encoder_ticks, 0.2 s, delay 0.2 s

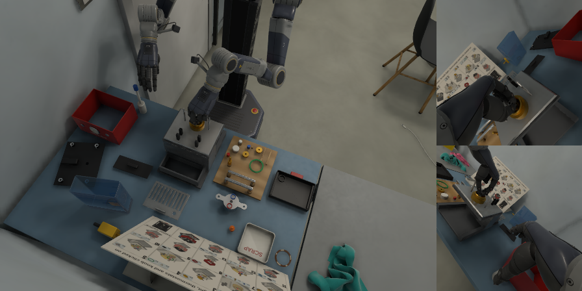R joints 71 28 -71 125 33 -77 1, 459 -180 193, 24 9 -97, 91 34 26, 96, tips 15 -12 123, 21 106 124, 4 106 125, -13 107 122, -28 104 102. L joints 7 41 -35 94 14 -85 17, 566 41 188, 9 -3 -100, -95 29 -9, 0, tips 15 -39 123, 24 -52 125, 6 -56 125, -10 -43 56, -22 -42 51. Torso joints 591. Base. Camera 1106 288 1068, -46 -14 -88, -34 94 4
2854,2368,1235,3471,2429,1172,2063,96,15,-12,123,21,106,124,4,106,125,-13,107,122,-28,104,102,2127,2516,1654,3112,2205,1075,2236,0,15,-39,123,24,-52,125,6,-56,125,-10,-43,56,-22,-42,51,591,0,0,2048

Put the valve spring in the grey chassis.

2851,2370,1236,3470,2428,1172,2066,96,15,-12,123,21,106,124,4,106,125,-13,107,122,-28,104,102,2128,2506,1651,3109,2199,1087,2234,0,17,-53,118,22,-46,122,5,-46,120,-10,-43,56,-21,-42,51,591,0,0,2048
